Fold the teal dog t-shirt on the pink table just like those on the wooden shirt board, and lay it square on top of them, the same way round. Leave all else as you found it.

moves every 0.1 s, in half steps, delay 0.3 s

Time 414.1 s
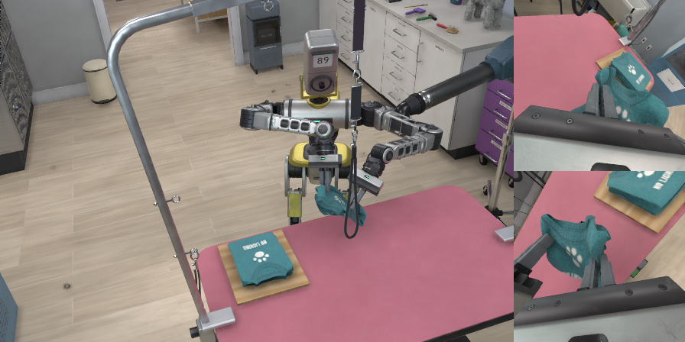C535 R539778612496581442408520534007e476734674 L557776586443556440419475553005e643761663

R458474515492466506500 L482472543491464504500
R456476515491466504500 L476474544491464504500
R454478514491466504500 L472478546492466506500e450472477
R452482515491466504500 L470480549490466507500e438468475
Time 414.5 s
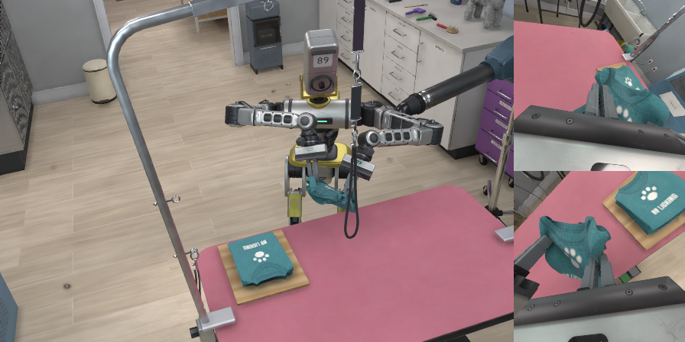C535 R530770615506578438402516511007e461733680 L555769594457551426410473534005e643757663

R452484515489466505500e438518543 L467482553490464507500
R456486514491470504500 L468486550491466504500
R471492509495480504500 L479492531495480502500
hold
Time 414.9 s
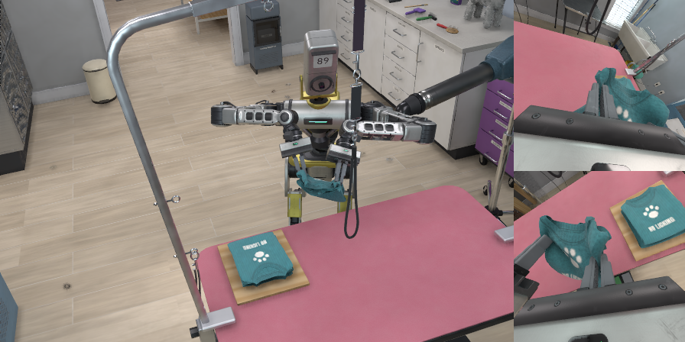C535 R520765618519574436402513485007e447737687 L549764604475543413405472513005e634752658

L504502498
hold
L500500500500498500500
hold
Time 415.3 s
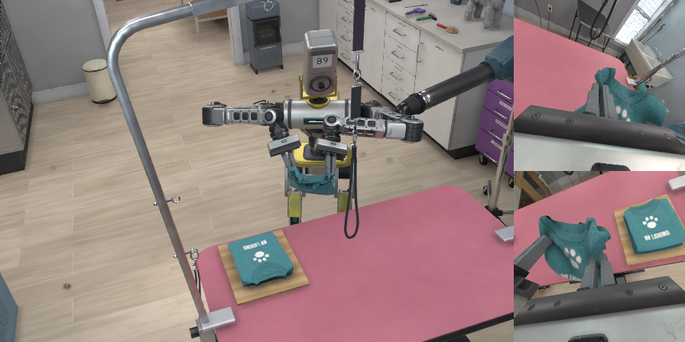C535 R514763620527572436405509470007e439739693 L544762611488539409405470500005e623748655

R500500500
hold
hold
hold
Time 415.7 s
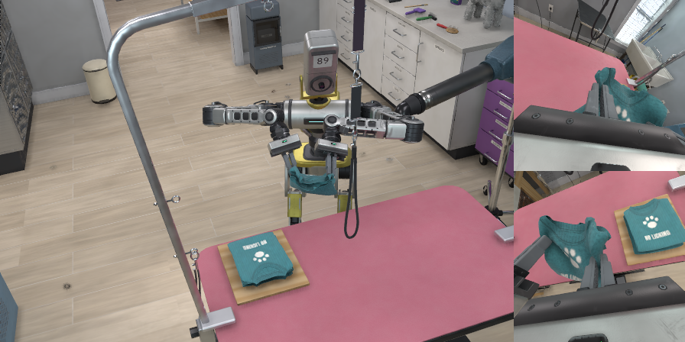C535 R514763620527572436405509470007e439739693 L545762611488539409405470499005e623748655

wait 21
B500500496
B500500490
B500500481
B500500472
R498500501 L498500501 B500500464
B500500457
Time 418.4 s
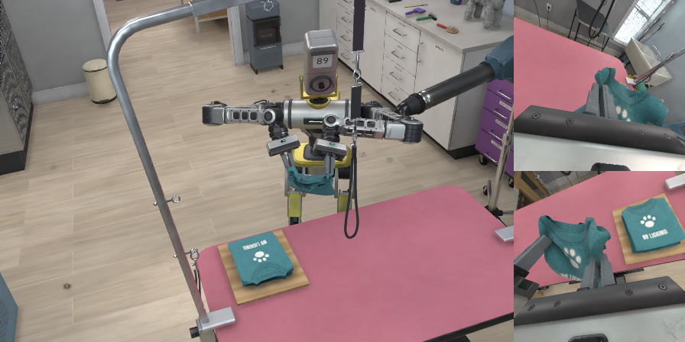C535 R511763621526572436404509472007e439739694 L542762611486539409405470501005e622748654

R498500501 L498500501 B500500450
R498500501 B500500443
L498500501 B500500437
B500500432
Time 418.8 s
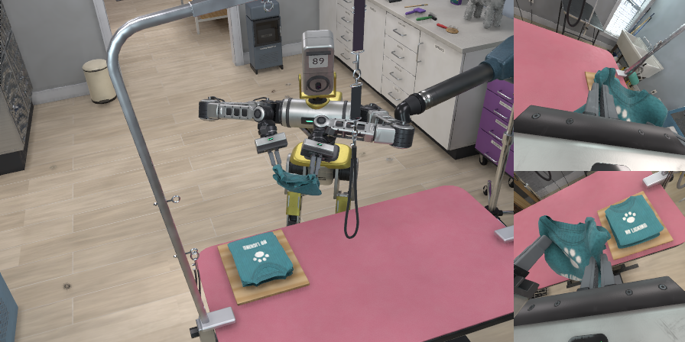C535 R498763626518572433402509483007e434739706 L527762613476539411405470512005e612748647

B500500428
R498500501498502501500 B500500423
L500500500500502500500 B500500420
B500500418
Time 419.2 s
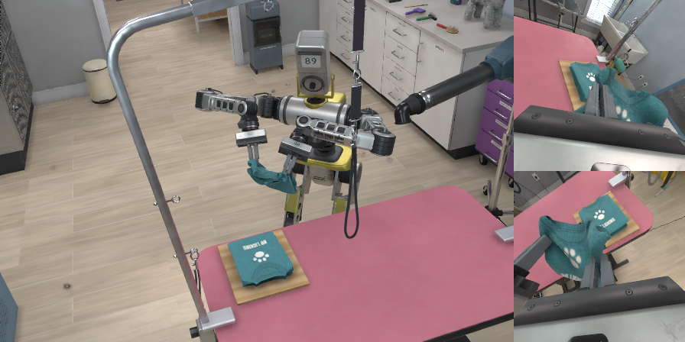C535 R476764637506572431400509502007e429739727 L502762619460539417409470529005e593748637

B500500416
B500500415
B500500416
B500500417
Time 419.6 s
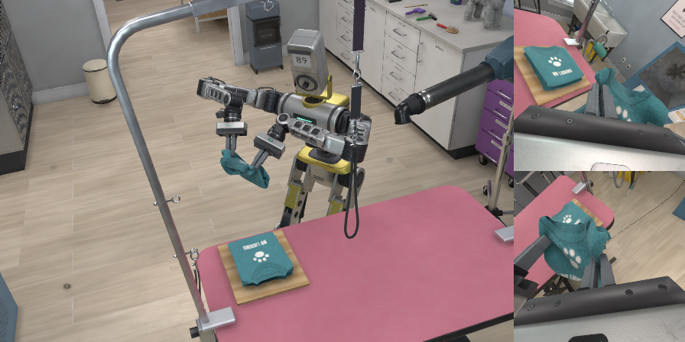C535 R452764658488572431404509526007e428739756 L474762633441539429419470550005e567748629

B500500419
B500500421
B500500425
B500500429
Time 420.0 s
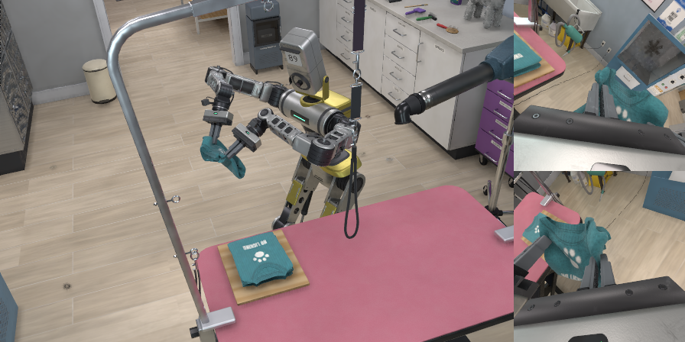C535 R434764684472572436413509549007e435739785 L449762655425539446434470569005e538748628

R502500499 B500500434
B500500440
B500500447
B500500453
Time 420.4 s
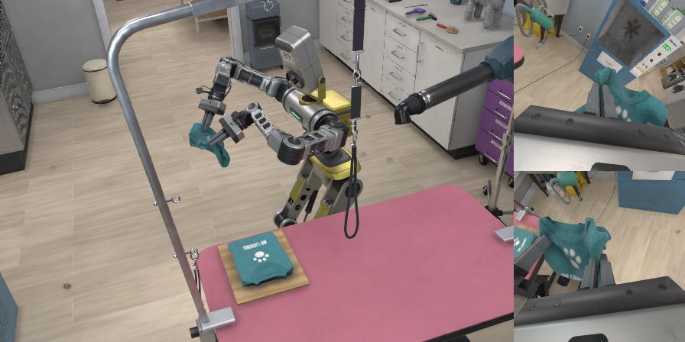C535 R424764710458572444426509567007e447739809 L432762679415539464451470582005e512748633

B500500460
B500500468
R501500497 L501500497 B500500477
B500500485
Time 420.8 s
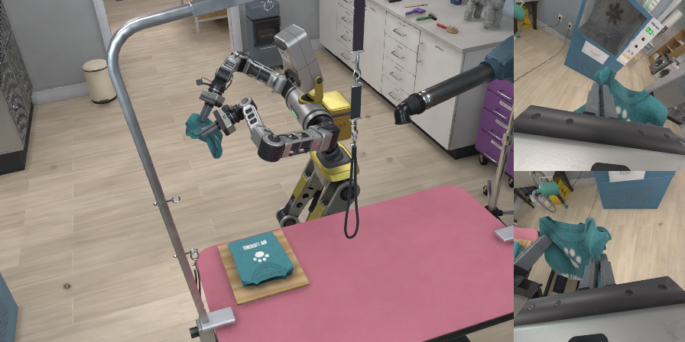C535 R420764730450572451437509577006e459739825 L423762698411539477464470588005e494748641

L501500497 B500500493
R499498498 B504500498
B511500500
B521500500
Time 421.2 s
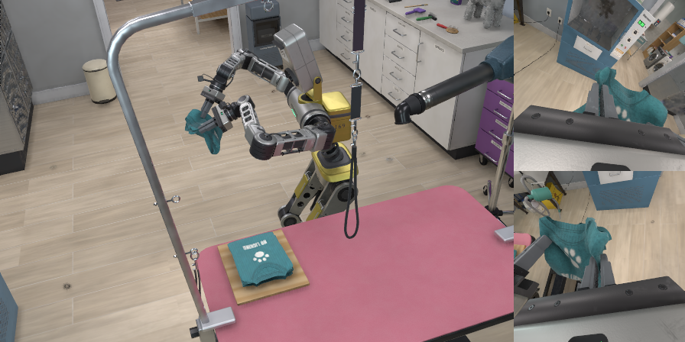C535 R420764737447572454442509581006e465739831 L421762705410539483470470590005e487748645

B531500500
B541500500
B548500499
B555500499
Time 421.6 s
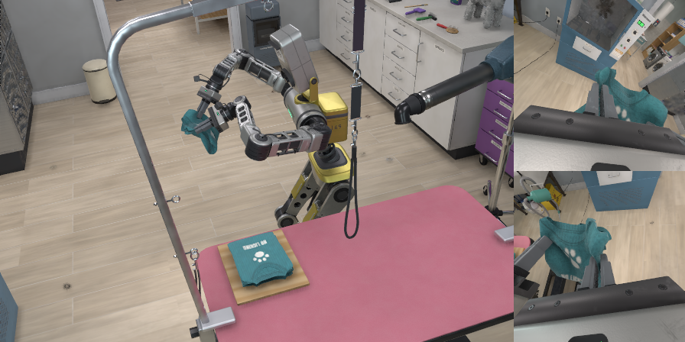C535 R414763736447572455442509581006e461739830 L415762704409539483470470590005e482748644

R498502501 B560500499
B565500500
B568500500
B570500499
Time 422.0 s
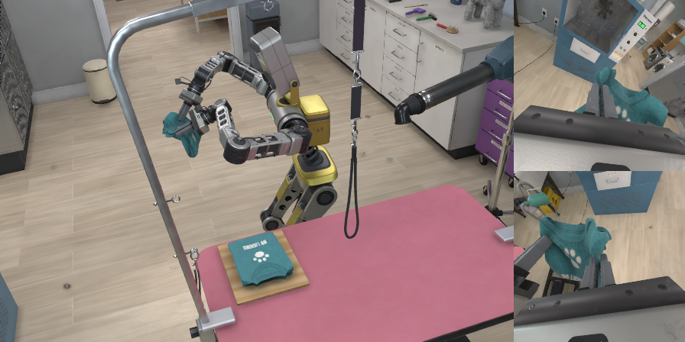C535 R393763733447572455442509581006e442739827 L394762701409539483470470590005e463748641

B570500499
B569500499
B566500499
B562500499
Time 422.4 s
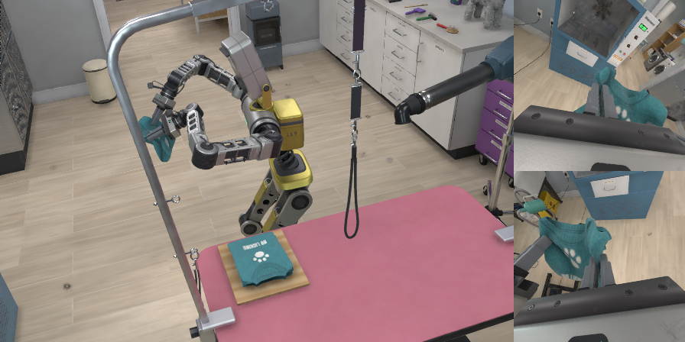C535 R364764728447572455442509581006e414739822 L365762696409539483470470590005e434748636

B557500500
B551500500
B544500500
B536500500
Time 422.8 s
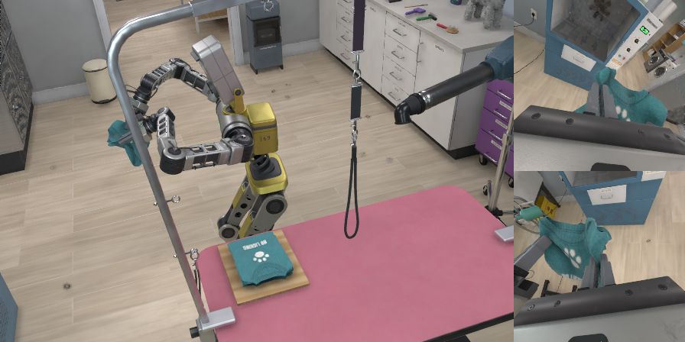C535 R336764724447572455443509581006e386739817 L337762691409539483470470591005e406748631

B526500500
B517500499
R504498500500500500500
R503498501 B501500503
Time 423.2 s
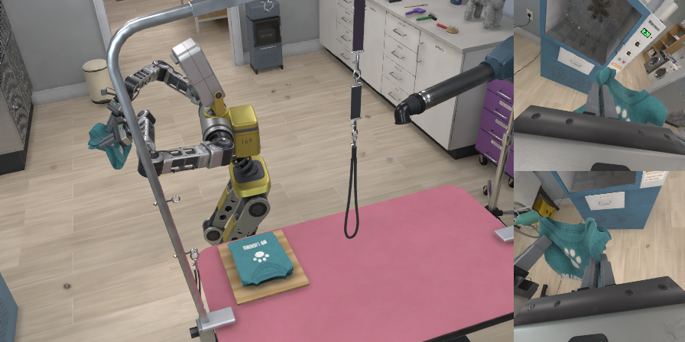C535 R318764720447572455443509581006e367739814 L320762688409539483470470591005e387748628

B500500508
B501500515
B502500521
R499500498 L499500498 B503500527
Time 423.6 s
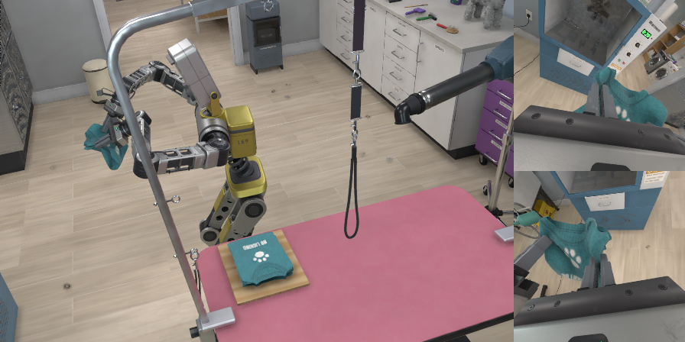C535 R316763720447572455442509581006e362739813 L317762687409539483470470590005e383748627

B503500533
B503500539
L502500499 B504500545
R502500499500498500500 B504500550
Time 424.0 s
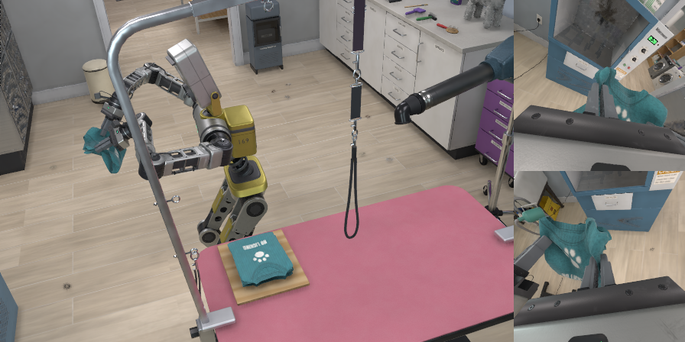C535 R316763711450572451437509577006e357739808 L319762679411539477464470588005e388748623

B504500555
L499500498500498500500 B505500559
B505500564
R499500498 L500500500 B505501569
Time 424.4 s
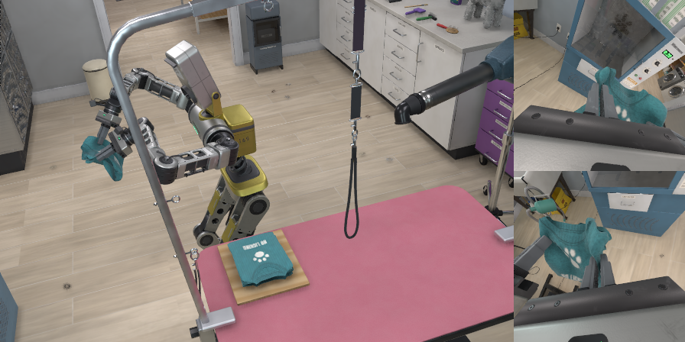C535 R318764693458572445426509567006e345739796 L326762661415539465452470582005e400748616

B506501573
B506500575
L499500498 B506500578
B506500581
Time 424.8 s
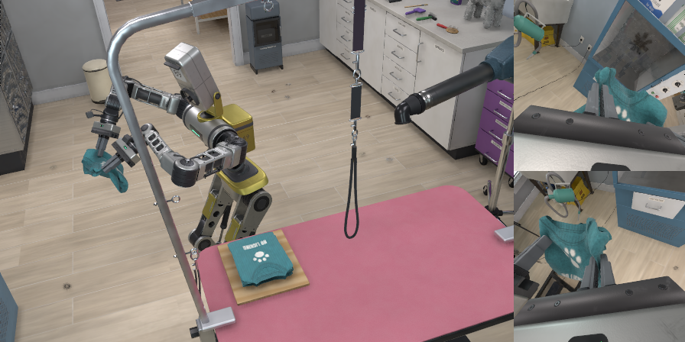C535 R325764668470572437415509551006e332739775 L338762639424539449437470571005e419748610

B507501583
B507501585
B507501586
B506500587
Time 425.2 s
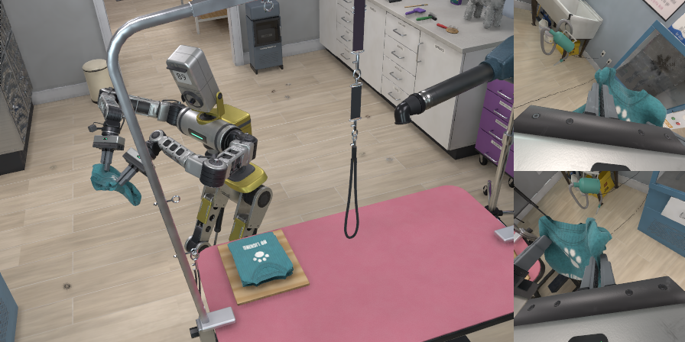C535 R339764641485572432405509530006e321739747 L359762616438539432422470554005e444748606

B506500587
B507501587
B507501586
R502500499 L502500499 B507500585
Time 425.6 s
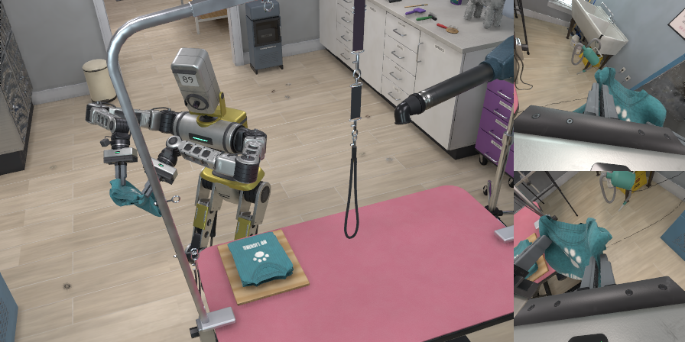C535 R361764616503572431401509505006e317739715 L387762597457539419411470533005e472748609

B506500583
B506501581
B506501579
B506500576
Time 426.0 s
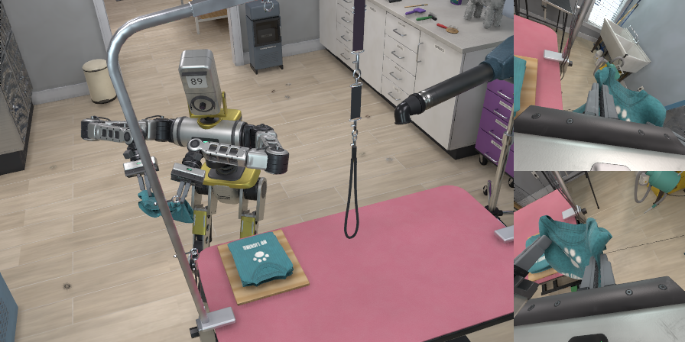C535 R389764598520572434403509480006e321739682 L419762586479539410405470509005e498748620

B506500572
L498500501 B505500568
B505500564
R498500501 B505500560
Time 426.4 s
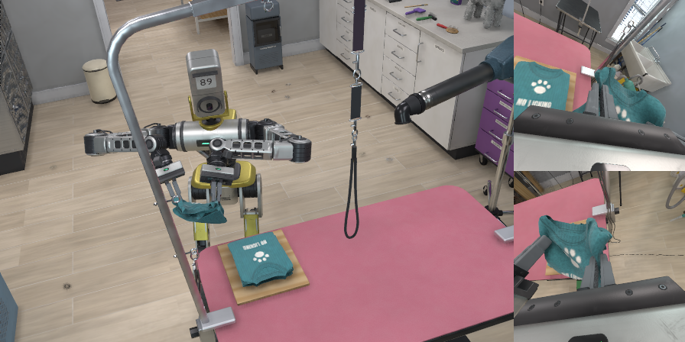C535 R418764588535572440410509458006e333739653 L450762583500539408406470487005e519748634

B505501556
B504501550
L500500500 B503500545
B503500539
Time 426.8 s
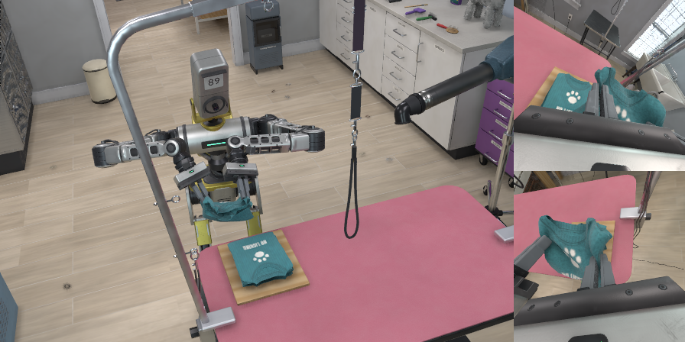C535 R442764585546572448419509442006e346739633 L474762586517539410410470470005e533748650

B503500533
B502500527
R498498501 L500500500 B501500521
B501500515
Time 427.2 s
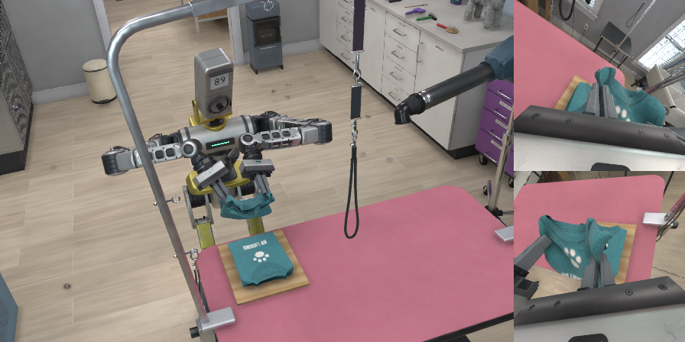C535 R458764585552572454428509432006e359739620 L490762591529539413414470458005e541748662

R497500499 L497500499 B501500509
hold
hold
hold
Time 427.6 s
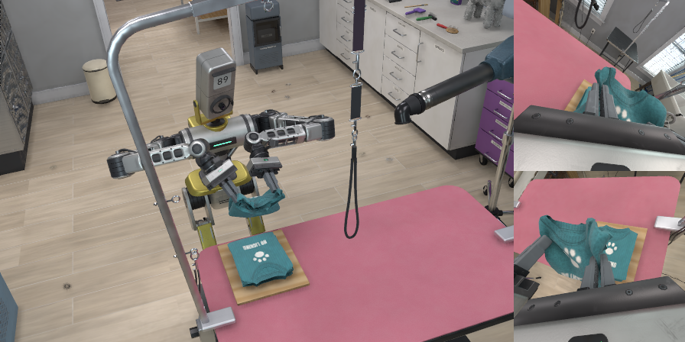C535 R466763586555572457432509428006e365739614 L497762593534539414417470453005e544748669

hold
hold
hold
hold
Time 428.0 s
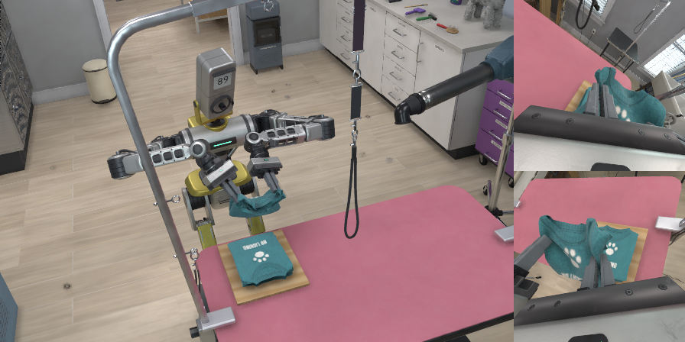C535 R466764586555572457432509427006e365739614 L497762593534539414417470453005e544748669

hold
hold
hold
hold
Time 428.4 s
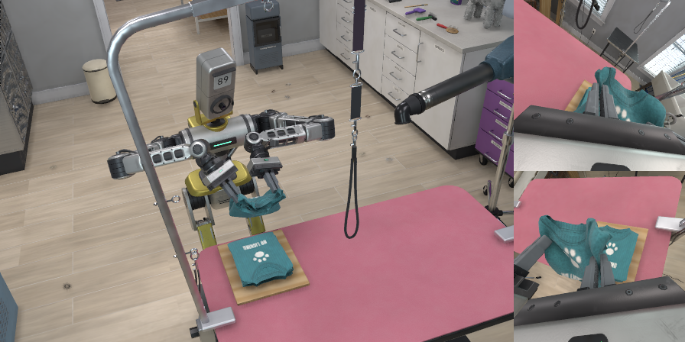C535 R466764586555572457432509427006e365739614 L497762593534539414417470453005e544748669

hold
hold
hold
hold
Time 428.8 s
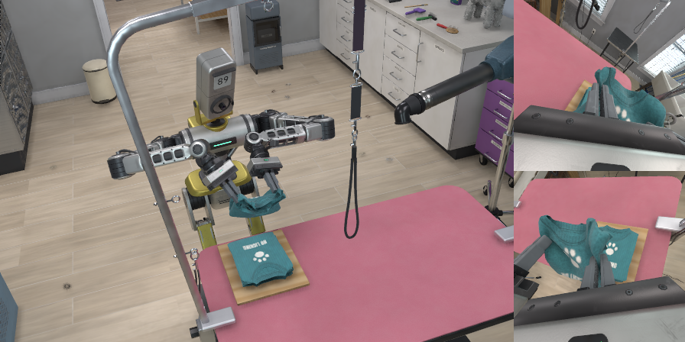C535 R466764586555572457432509427006e365739614 L497762593534539414417470453005e544748669

hold
hold
hold
hold
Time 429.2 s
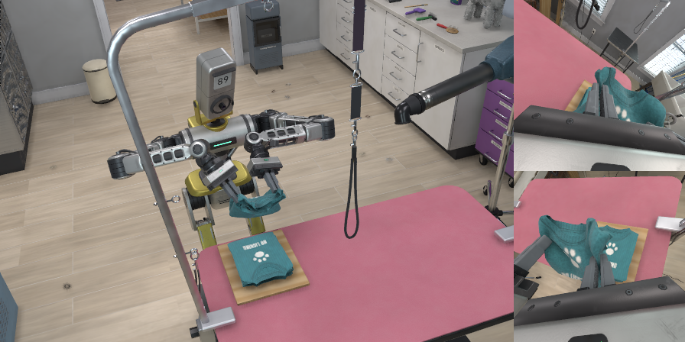C535 R466764586555572457432509427006e365739614 L497762593534539414417470453005e544748669

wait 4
R489514490500498500500 L488514492500498500500
R477528480500496500500 L475528485500496500500
R472534473 L470534478500496500500
R477532473500496500500 L475534479500496500500
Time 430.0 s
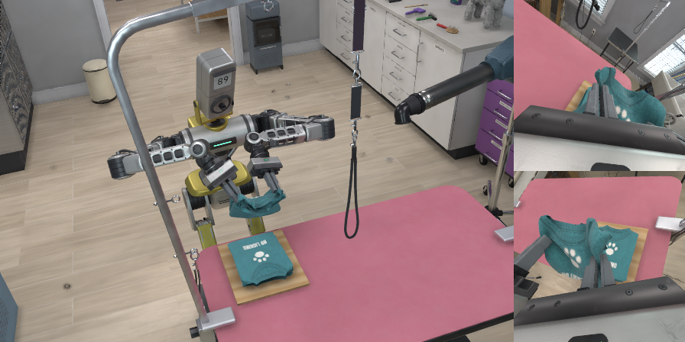C535 R466764586555572457432509427006e365739614 L497762593534539414417470453005e544748669

R484532474500496500500 L484534479500496500500
R487532475500496500500 L486532480500496500500
R491530476500496500500 L490532478501496502500
R497530475501496502500 L497530479
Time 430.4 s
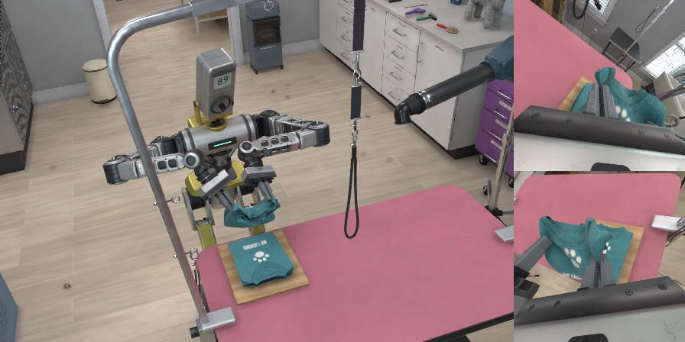C535 R461771580556572459434509426006e360744614 L492769589537539415418470451004e539750663

R504530474504498500500 L503532477503498503500
R506530475507498501500 L506530475507498501500
R508528474508500503500 L508530474510500502500
R510528474509500505500 L510528474508500503500
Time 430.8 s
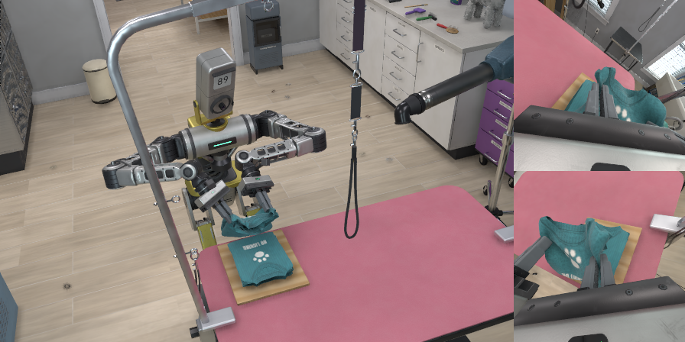C535 R459777575557573461436509424006e359749613 L490776584538539416420469449004e535754659

R512530473508500503500 L512530473509500505500
R510532474508500503500 L509532472511500504500
R508534474511500504500 L510534474511500504500e493506494
R509534476512500503500 L509536476511500504500
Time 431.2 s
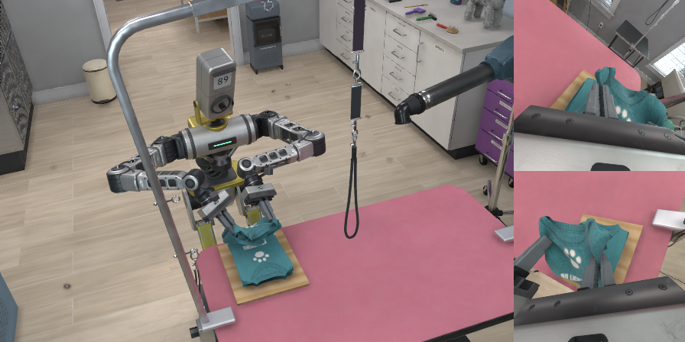C535 R461784569555576466436513424006e362751611 L492782579538545419421471447004e534757658

R509536476511500504500 L510536478511500504500
R508538479511500504500 L508540479512500503500
R508540479511500504500 L507542477511500504500
R506538480511500504500 L506540480511500504500
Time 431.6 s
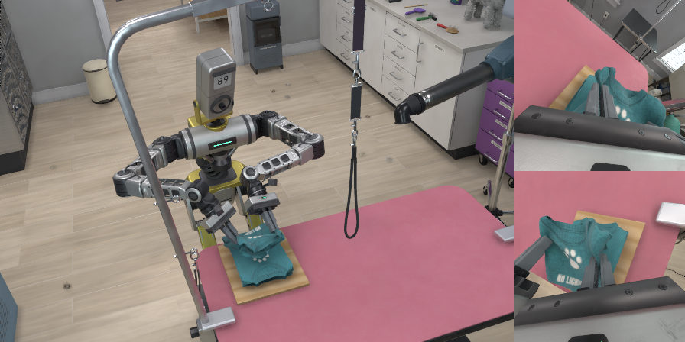C535 R463791564553580472435517426006e367754609 L494790573536553423421473445004e533759657

R504526489 L506524489508500503500
R501508497503500501500 L503508497
hold
R500498500
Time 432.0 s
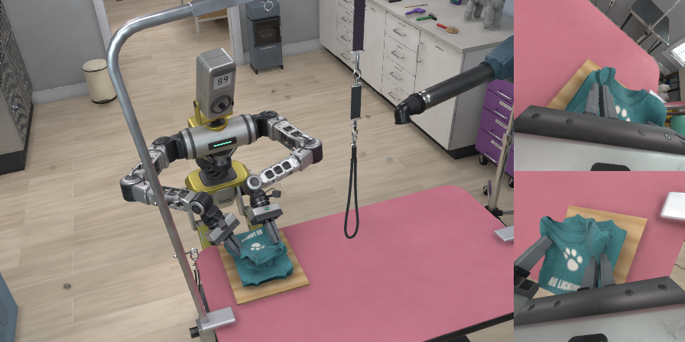C535 R465799560551583478435521427006e373758607 L496798568535560428422476443004e531763656

hold
L500498500500498500500
hold
hold
hold
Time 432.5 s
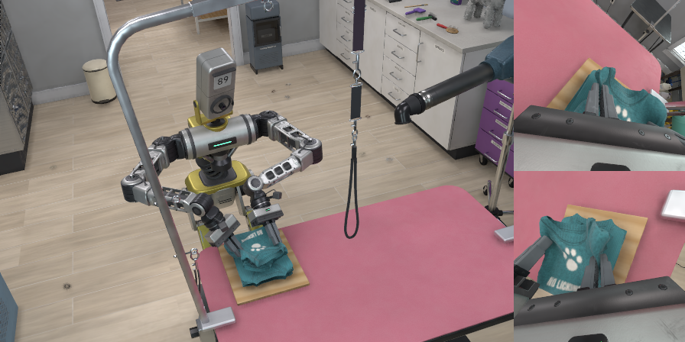C535 R465799560551584479435521427006e374758607 L496799568534560428422476443004e531763655

R503508497504500500500 L501508497503500501500
R504516494507500501500 L504518494508500503500
R505522491508500503500 L505522491511500504500
R505520491509500505500 L505520491508500503500
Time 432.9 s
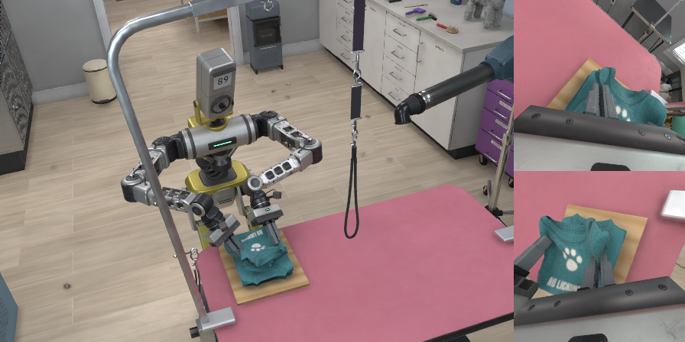C535 R465799559551584479435521427006e374758607 L496798568535560428422476442004e531763655

R506518493511500504500 L505520491508500503500
R506520493510500502500 L505520491508498503500
R505522491508500503500 L505520491511498504500
R505518491508500503500 L504520494508500503500
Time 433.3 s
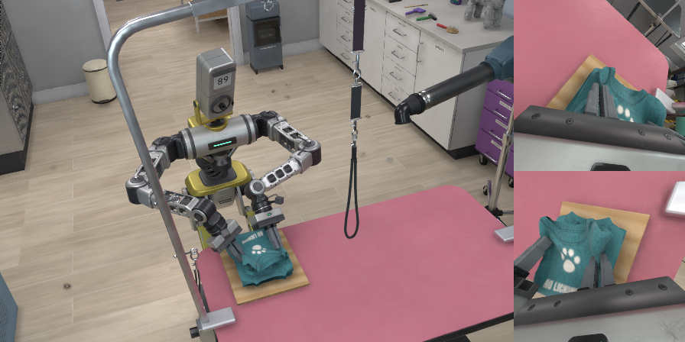C535 R466804558549586484434524429006e378760606 L496803567533565432422478441004e530765655

R502512495 L505512496505500502500
R501508497 L504506498
hold
hold
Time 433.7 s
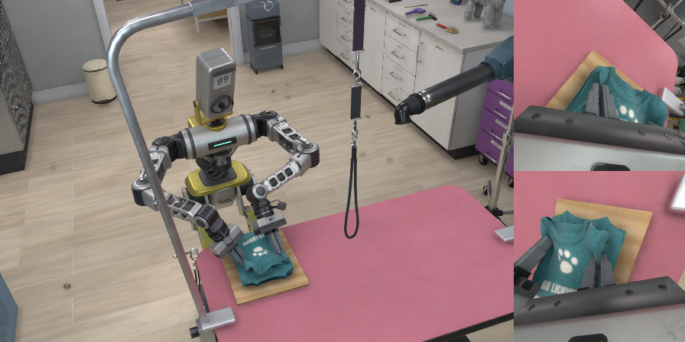C535 R467807556547588490433528431006e383762605 L497806565532570436423479440004e528766654

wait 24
R503504497 L503504497
R504502494 L506500493
R503500492 L507498490
R503500492498500501509 L506498493500500500511
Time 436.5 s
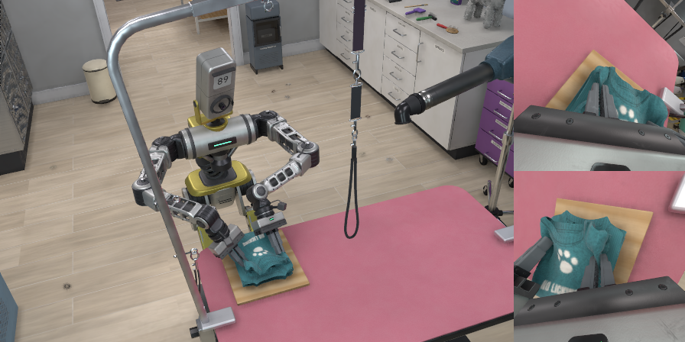C535 R467807556547588490433528431006e383762605 L497806565532570436423480439004e528766654

R498500492495500504500 L508498498501500497500
R493502490493500508513 L511498504504500494521
R491500491491500509500 L512500508504500494500
R492498493491500509510 L512500508505500496510
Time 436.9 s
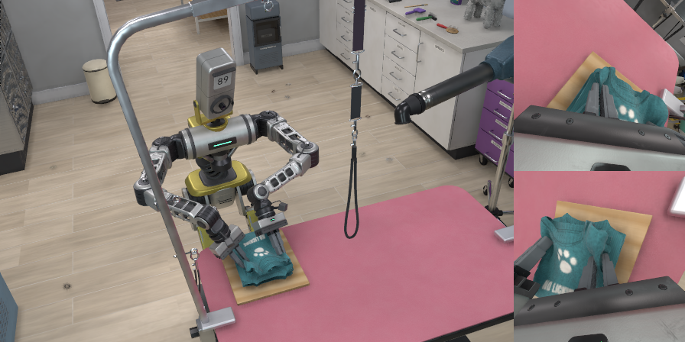C535 R467807555547588489433527431015e385762605 L498806564532571437423480439015e528766653

R491498491491500509500e501484502 L513500509505500496500
R491500491491500509510 L512498508504500494509
R491498491491500509500 L512498508504500494500
R492498493491500509500 L510500507504500494500
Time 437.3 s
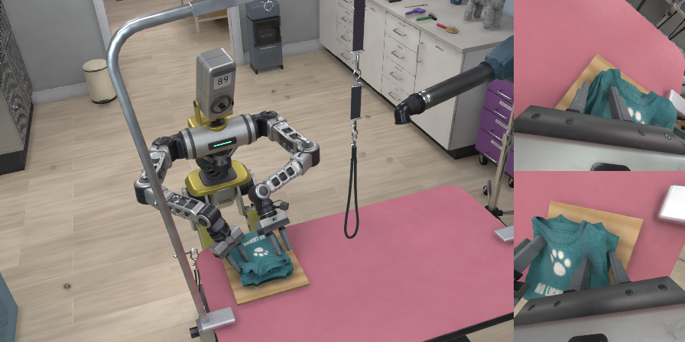C535 R466806553541590484432518429035e385760605 L501806565534571439422485439035e528765654

L507500506
hold
hold
hold
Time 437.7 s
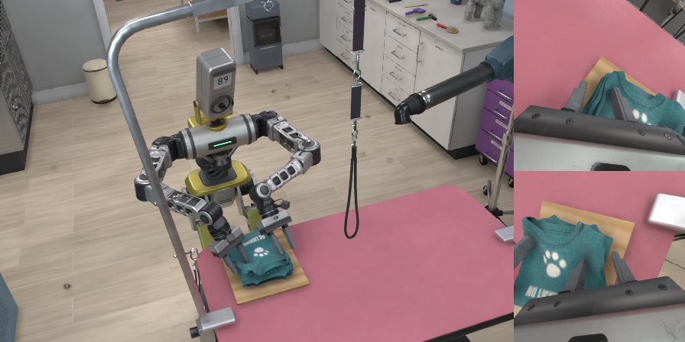C535 R464806551535591478431509428045e386757605 L503806567537571441422490439044e529765654

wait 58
R499494498 L511500504
R497486499 L519500507
R498478501 L524500509
R498474501498500501503 L521496508502502499503
R495470498499504503500 L520486506504508500500
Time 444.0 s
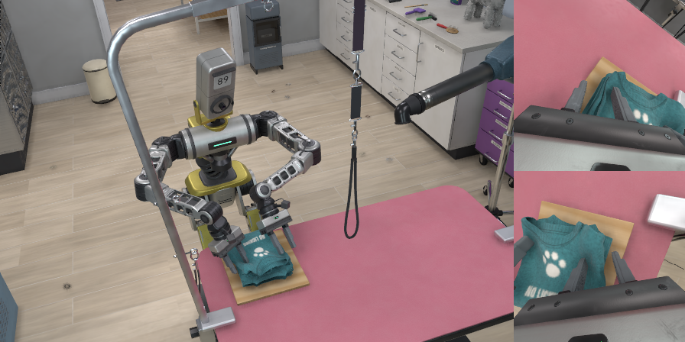C535 R464806551535591478431509428045e386757605 L504806567537571441422490439044e530764655

R492466497499508503500 L517472503509514500500
R489464496499510503500 L513462505510516502500
R488464497499512503505 L509456505510518502506
R483466501500514504500 L504458509512522501500
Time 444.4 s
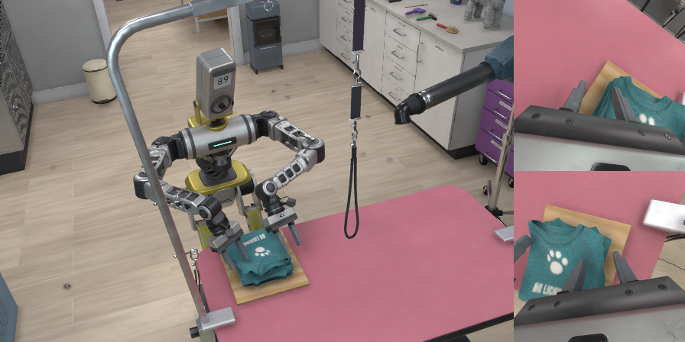C535 R463801551534591477430508429048e386755606 L509804569536572441420491440047e534764657

R482470508500514504505 L498462514513526500504
R476472520500516504500 L494466525515528500500
R473474532498516505504 L489468534516528501504
R467474544498516505500 L485468544516526501500
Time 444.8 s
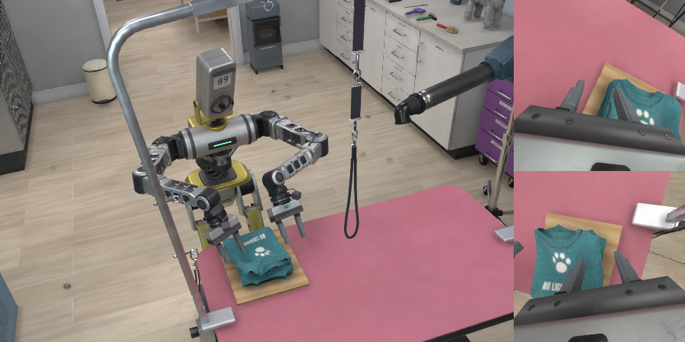C535 R460793551530592474424506435053e385750607 L511796570527577442413494451053e538759660

R466476551500516504504 L481470550516526501504e520476524
R461480559500516504500 L476470557515528500500
R462484561500516504500 L474474558513526500500
R474490540 L483484539509516500500
